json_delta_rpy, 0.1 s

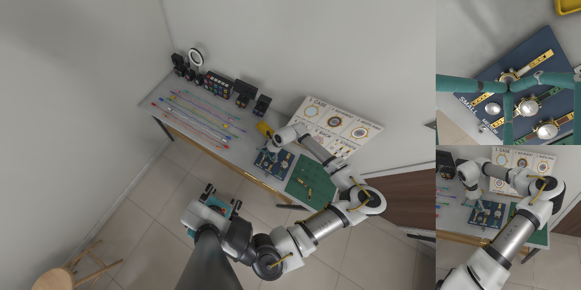R 546 -113 23, 0 0 -100, 36 -93 0, 5, tips 0 -9 166, 8 4 167, -8 4 167. Base. Camera 137 21 952, 31 18 -93, 49 -87 -1

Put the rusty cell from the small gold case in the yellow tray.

{"arm": {"grip": 0.00}}
